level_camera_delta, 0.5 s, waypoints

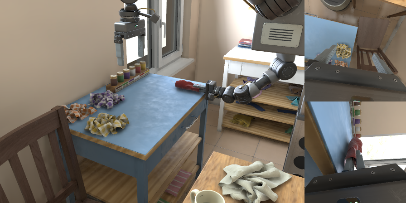R 251 594 1452, -83 0 56, -9 -99 -14, 8. L -72 248 877, 0 100 0, -51 0 -86, 110. Base. Camera 1385, 0 43 90, 100 1 0

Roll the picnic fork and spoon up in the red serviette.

R503500504465500524498 L500500500 B500500500
